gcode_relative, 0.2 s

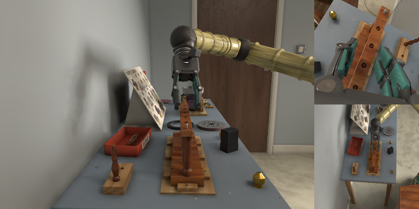R 720 -56 188, -2 58 -81, 99 11 5, 46. Camera 759 611 321, 7 -98 -21, -100 -7 -3

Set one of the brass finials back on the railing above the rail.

G91 G1 X-19.1 Y16.1 Z12.8 A-4.7 B-2.1 C6.6 S60.2
